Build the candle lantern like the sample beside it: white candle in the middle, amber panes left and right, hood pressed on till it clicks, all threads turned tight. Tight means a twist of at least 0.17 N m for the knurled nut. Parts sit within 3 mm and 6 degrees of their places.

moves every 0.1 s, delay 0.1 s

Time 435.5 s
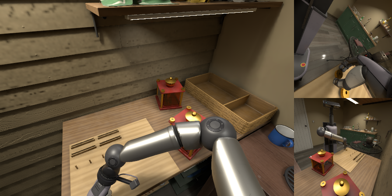C537 R460642286500600500430500429027t512520605i520560605m505560605r492534555e543571305

Rt500504500i500495500m500495500
Rt500504500i500493500m501494500
Rt500504500i500494500m501494500
Rt500499500i500499500m500495500
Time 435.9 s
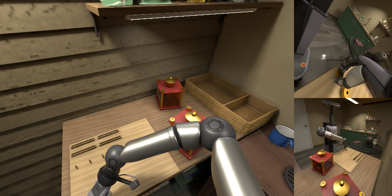C537 R460642286500600500430500429019t512523605i520555606m505555605r492534555e543571305

Rt501507498i499497498m500498498
Rt502515495i499494497m499496497r500500498
Ri499494498
R499498500t501513496r500500498
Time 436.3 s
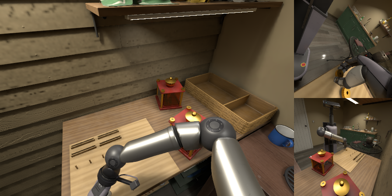C537 R460642286500600500430500429017t513524604i520554605m505553605r492534555e543571305

R500493500t501511497i498493498r500500498
R502487501r500500498
R512478506500502500500r500500498
R523472513500505500500
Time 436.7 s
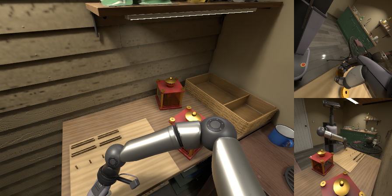C537 R461640286500600500430500429016t513525604i520554605m505554605r492534552e545569304

R537470522500508500500r500500498
R546471527500509500500
R551473530500510500500
R552474531500511500500t501512497i499492498m500495498r500501498e555494477
